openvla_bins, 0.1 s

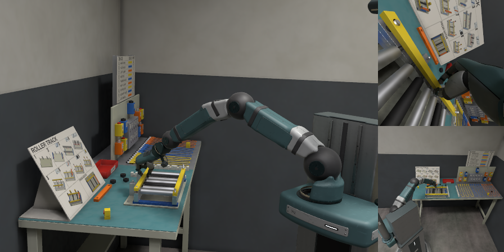R -195 213 1729, -4 79 61, -98 -14 12, 4, tips 13 34 125, 16 61 126, 7 45 63. Base. Camera 628, 4 -98 -19

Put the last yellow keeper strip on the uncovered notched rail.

128 130 128 128 128 128 0 128 128 128 128 128 128 128 128 128 128 128 128
